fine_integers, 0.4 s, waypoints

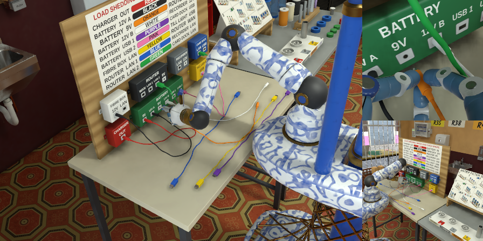R 591 126 65, 86 -35 -38, -52 -58 -63, 7, tips 0 -12 144, 10 4 145, -11 4 145. Base. Camera -273 1089 975, 52 -61 -60, -80 -60 -8
59130,12582,6497,-20677,13208,-16182,666,0,-1207,14377,953,415,14540,-1076,413,14490,0,0,0

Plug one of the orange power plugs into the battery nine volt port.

59155,12579,6488,-20684,13206,-16195,302,0,103,13663,-1270,-707,12946,1147,-691,12998,24,-4,-4
